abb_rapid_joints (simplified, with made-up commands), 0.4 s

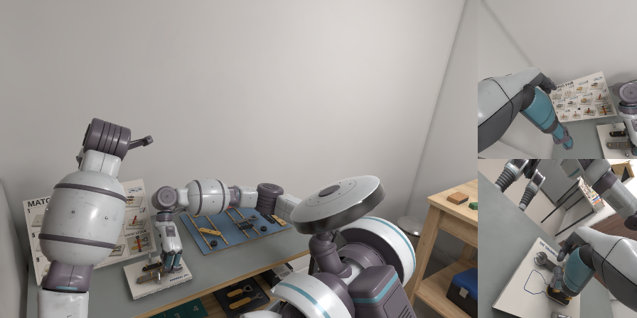R joints 122 9 -77 81 121 -88 -94, 650 221 46, 7 25 -96, -96 29 1, 5, tips 24 40 134, 27 76 135, 9 54 92. L joints 144 68 -54 106 82 -96 38, 660 397 449, 24 -8 -97, -97 -4 -24, 119, tips 22 14 152, 30 -130 154, 6 -130 154. Torso joints 270. Base. Camera -164 690 884, 64 -65 -40, -70 -71 3
T_ROB_R: MoveAbsJ [121.9,8.6,-77.4,81.1,121.3,-87.8,-94.1], v10, fine, tool0;
T_ROB_R: g_MoveTo 5.3;
T_ROB_R: Set_thumb [24.2,39.6,133.5];
T_ROB_R: Set_index [26.9,76.5,135.3];
T_ROB_R: Set_middle [8.6,54.1,92.3];
T_ROB_L: MoveAbsJ [144.5,67.8,-53.9,105.7,81.8,-96.4,38.1], v10, fine, tool0;
T_ROB_L: g_MoveTo 119.0;
T_ROB_L: Set_thumb [21.5,13.7,151.9];
T_ROB_L: Set_index [29.9,-129.6,153.6];
T_ROB_L: Set_middle [5.8,-130.1,154.5];
Set_torso [270.2];
Set_base [0.0,0.0,0.0];

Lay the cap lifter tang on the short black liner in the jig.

T_ROB_R: MoveAbsJ [123.8,15.2,-75.9,84.4,124.3,-93.1,-93.6], v300, fine, tool0;
T_ROB_R: Set_thumb [24.3,39.7,133.6];
T_ROB_R: Set_index [26.9,76.6,135.3];
T_ROB_R: Set_middle [8.7,54.2,92.3];
T_ROB_L: MoveAbsJ [144.4,67.8,-53.9,105.7,81.8,-96.4,38.1], v10, fine, tool0;
Set_base [-0.2,-0.1,0.0];
